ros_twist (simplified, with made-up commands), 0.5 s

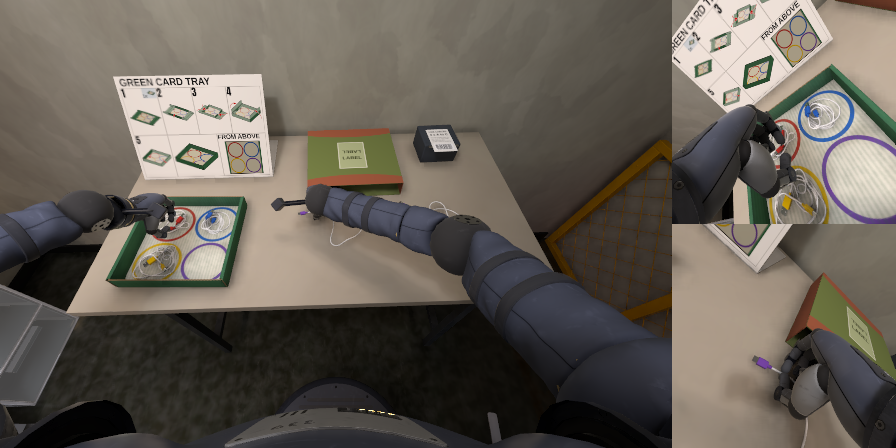R 643 63 795, 6 1 -100, 99 12 6, 0, tips 17 38 106, 19 53 108, 7 43 74, -10 40 66, -21 39 59. L 520 415 894, 0 0 -100, -100 -3 0, 6, tips 17 -32 106, 18 -62 108, 6 -43 74, -10 -40 66, -21 -39 60. Base. Head 0 54. Camera 122 0 1460, 58 0 -81, 0 -100 0

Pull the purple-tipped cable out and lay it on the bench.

right_twist: {linear: {x: 0.000, y: 0.000, z: 0.000}, angular: {x: 0.00, y: 0.00, z: 0.00}}
right_gripper: {position: 0.000}
right_thumb: {thumb_x: 0.002, thumb_y: 0.005, thumb_z: -0.002}
right_index: {index_x: 0.001, index_y: -0.003, index_z: -0.001}
right_middle: {middle_x: 0.000, middle_y: 0.000, middle_z: -0.003}
right_ring: {ring_x: 0.002, ring_y: 0.000, ring_z: -0.003}
right_little: {little_x: 0.000, little_y: 0.000, little_z: -0.003}
left_twist: {linear: {x: 0.000, y: 0.000, z: 0.000}, angular: {x: 0.00, y: 0.00, z: 0.00}}
left_gripper: {position: 0.005}
left_thumb: {thumb_x: 0.000, thumb_y: 0.000, thumb_z: 0.000}
left_index: {index_x: 0.000, index_y: 0.000, index_z: 0.000}
left_middle: {middle_x: 0.000, middle_y: 0.000, middle_z: 0.000}
left_ring: {ring_x: 0.000, ring_y: 0.000, ring_z: 0.000}
left_little: {little_x: 0.000, little_y: 0.000, little_z: 0.000}
cmd_vel: {linear: {x: 0.000, y: 0.000}, angular: {z: 0.000}}
head: {pan: 0.00, tilt: 0.00}
